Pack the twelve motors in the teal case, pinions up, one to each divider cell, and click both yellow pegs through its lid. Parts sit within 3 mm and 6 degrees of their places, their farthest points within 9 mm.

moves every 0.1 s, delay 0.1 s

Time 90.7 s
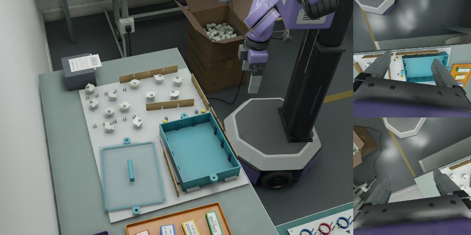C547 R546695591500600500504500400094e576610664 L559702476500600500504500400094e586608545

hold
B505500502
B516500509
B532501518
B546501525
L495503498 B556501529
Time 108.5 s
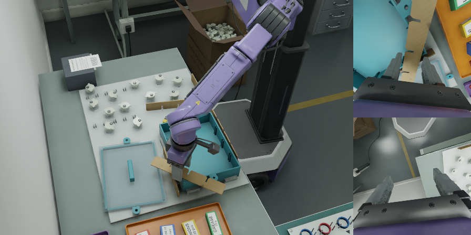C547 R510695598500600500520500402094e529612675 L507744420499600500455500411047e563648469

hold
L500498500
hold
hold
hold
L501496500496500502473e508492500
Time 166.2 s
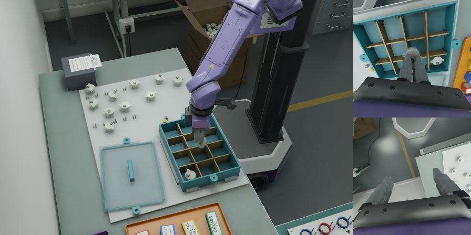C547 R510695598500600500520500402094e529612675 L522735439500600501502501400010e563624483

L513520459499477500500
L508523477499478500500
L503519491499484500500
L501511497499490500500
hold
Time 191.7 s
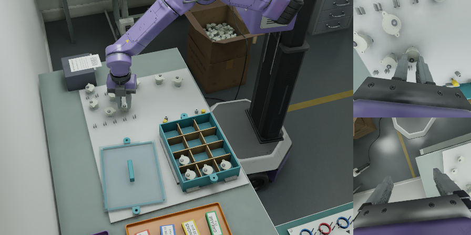C547 R510695598500600500520500402094e529612675 L458751495500600500600500497010e523647518

hold
L500499500500501500500
L500494500500507500500
L500488500500513500500
L500479500500519500500
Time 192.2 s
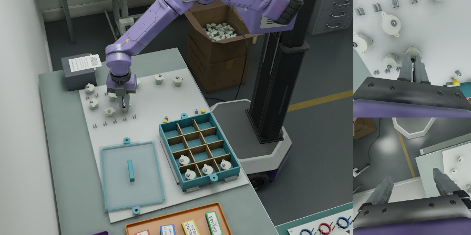C547 R510695598500600500520500402094e529612675 L458750495500600500600500492010e523646518

L502472499500522500500
L510464492501522500500
L520461483501522500500
L534468471501521500500
L545479461500521500500e531466471
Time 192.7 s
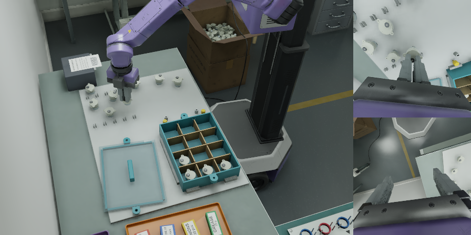C547 R510695598500600500520500402094e529612675 L462738491500600500593501464010e529636514

L553490455500520500500
L556496453500520499500
L557499453500520499500
L557499452500521499500
L557500452500521500500
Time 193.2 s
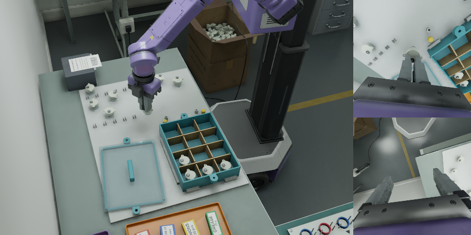C547 R510695598500600500520500402094e529612675 L483735473500600500581500441010e541627501

L558500452500521500500
L558501452500520500500
L557500452500520499500
L557501452500520499500
L556501452500521499500
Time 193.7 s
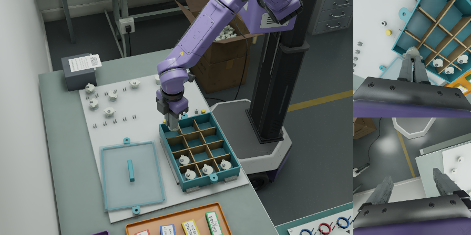C547 R510695598500600500520500402094e529612675 L504735455499600500562501421010e557624488

L555507455500521499500
L550513459499521500500
L536521470499520500500
L520524482499519500500e516517480
L509520493500514500500e507514486
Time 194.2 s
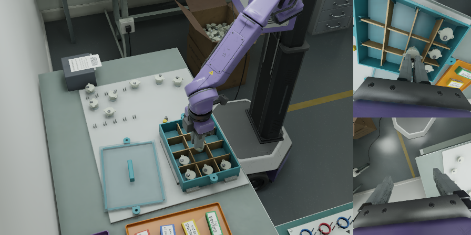C547 R510695598500600500520500402094e529612675 L521740440500600500539500408010e569627478

L502512498500509500500e503509492
Le501504497
hold
hold
hold
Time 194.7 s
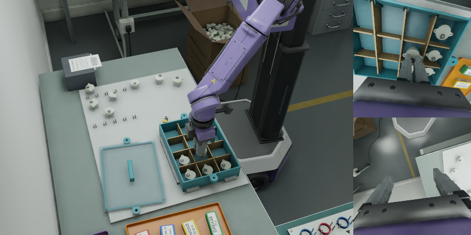C547 R510695598500600500520500402094e529612675 L521743440500600500531500405010e570630476

L500507500
L500514500
L501518500
L500518500
L500514500
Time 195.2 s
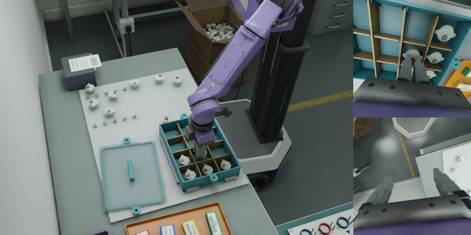C547 R510695598500600500520500402094e529612675 L522747440500600501531501405010e568632475

L500509500
hold
L500502501500500500512
hold
hold
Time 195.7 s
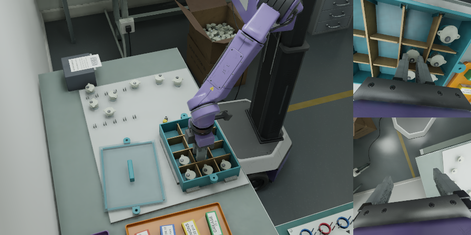C547 R510695598500600500520500402094e529612675 L521750440500600500531501405022e567634474

hold
L500499500
L500491500
L499482499
L490475496
L479474492
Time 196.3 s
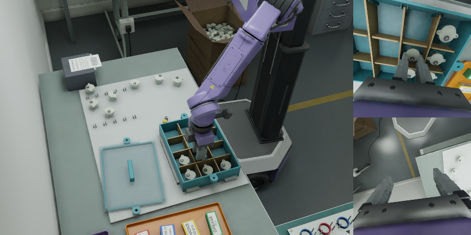C547 R510695598500600500520500402094e529612675 L521746439500600500531501405022e568632475

L469481489
L464490487
L469500489
L477506491
L488507495
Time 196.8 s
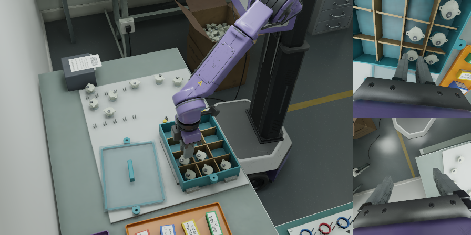C547 R510695598500600500520500402094e529612675 L510742435500600501531501405022e562635475

hold
L498502499
hold
hold
hold
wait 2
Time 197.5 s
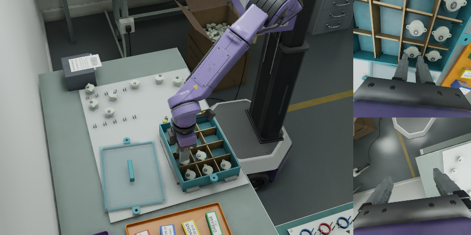C547 R510695598500600500520500402094e529612675 L508743435500600501531501405022e561637475

L500506501
L500512501
L500517501
L500518500
L500514500499500500500
L500509500
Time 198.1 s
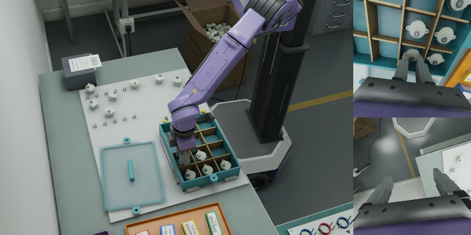C547 R510695598500600500520500402094e529612675 L508749435500600501531501405022e559640474

L500504500
hold
hold
L500500500500500500478
hold
hold
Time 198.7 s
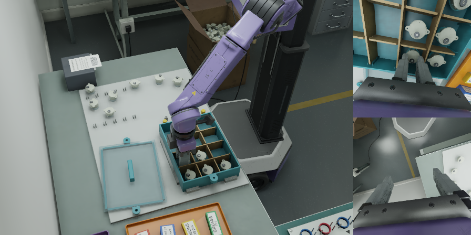C547 R510695598500600500520500402094e529612675 L508750435500600500531500405010e559640474

hold
hold
L499498501
L498496501
L497496501
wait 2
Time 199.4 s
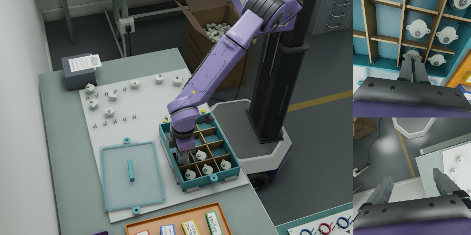C547 R510695598500600500520500402094e529612675 L507749435500600500531500405010e559640475

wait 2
L501501500
L501502500
L501503500
hold
L500502500500500500512
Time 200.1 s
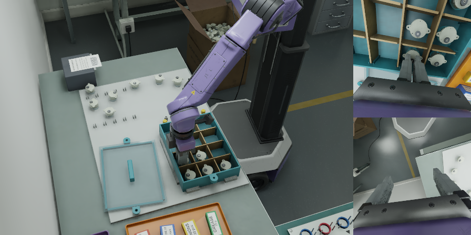C547 R510695598500600500520500402094e529612675 L508750435500600500531500405010e558640474

hold
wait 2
L500499500
L500494500
L500489500e506494500
L500482501e508491501
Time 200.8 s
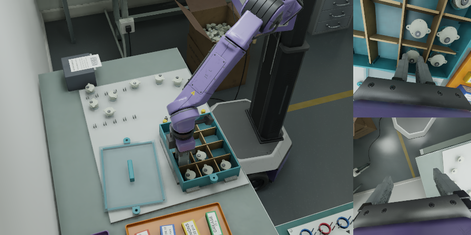C547 R510695598500600500520500402094e529612675 L508749435500600500531500405022e559640475

L500477503500501500500
L500475517500508500500
L499477533500516500500
L499484548500522499500
L498491557500526499500
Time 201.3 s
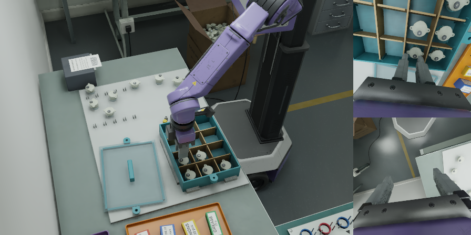C547 R510695598500600500520500402094e529613675 L507741440500600500523500403022e563632477

L498497562500527499500
L498500563501527500500
L498501564501527500500
L498501564501527500500e498485514
L498501565500528500500e496487514
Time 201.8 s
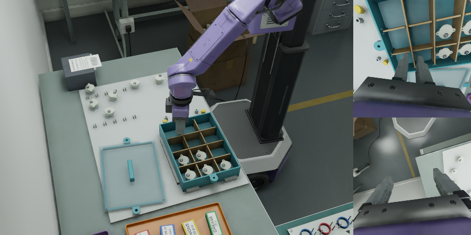C547 R510695598500600500520500402094e529613675 L507740463500600500488500401022e562625484

L498501564500528500500
L498502564500527500500
L498502564501527500500
L499502564501527500500
L499501564501527500500
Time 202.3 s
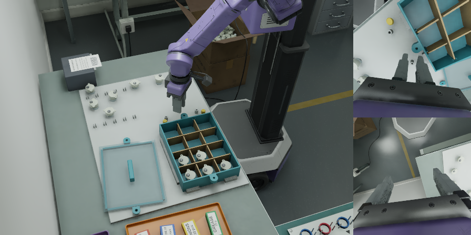C547 R510695598500600500520500402094e529612675 L506741488500600499454499411022e559621490

L499501564500527500500
L498501564500527500500
L498502564500527500500
L498502564501527500500e481500521
L498505564501528500500e480502521
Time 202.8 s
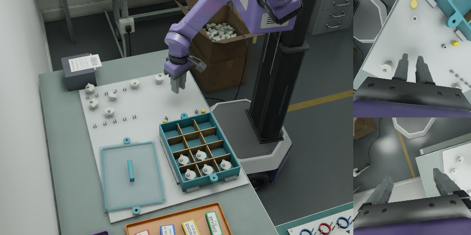C547 R510695598500600500520500402094e529612675 L505741512500600499426499433022e552618500

L499507561501528500500e478505521
L499513551501528500500e476509519
L499516538500526500500e478511513
L500514523500519500500e484510507
Le491507503
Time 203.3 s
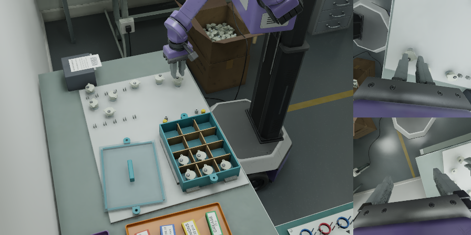C547 R510695598500600500520500402094e529612675 L505745532500600499407500463022e544621506

L500504504501505500500
hold
hold
hold
L500506500
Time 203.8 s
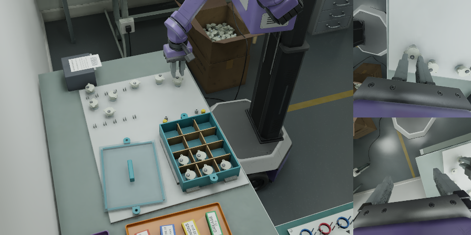C547 R510695598500600500520500402094e529612675 L505747533500600500405500470022e543622506

L500512500
L500514500
L500511500
hold
hold
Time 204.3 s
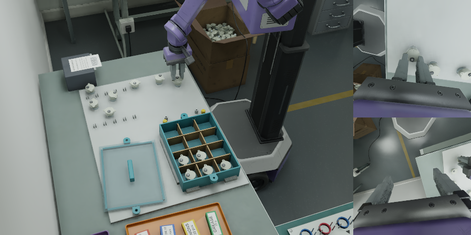C547 R510695598500600500520500402094e529612675 L505750533500600500405500470022e540624507

L500501500
L500500500500500500478
hold
L500500500
hold
